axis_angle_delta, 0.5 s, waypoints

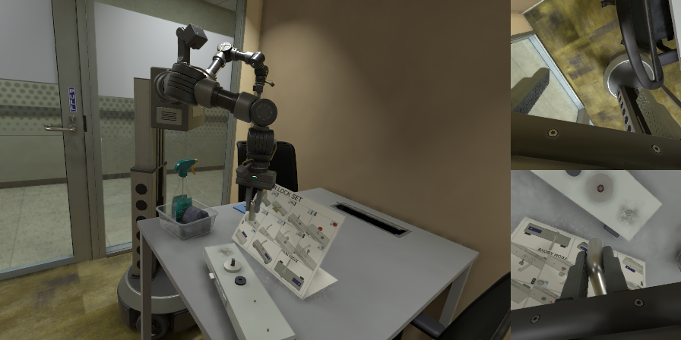R 469 -629 990, 0 0 -100, -96 27 0, 19. L 426 468 1283, 0 0 -100, 0 -100 0, 110. Base. Camera 470 -1385 1313, -1 97 -26, 99 4 10

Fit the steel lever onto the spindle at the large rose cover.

right position: -2.8 -3.5 -3.6; rotation: 0.01 0.00 -1.00 39.3; gripper: 0.0
left position: 0.1 0.0 0.0
base: 0.0 0.0 0.0
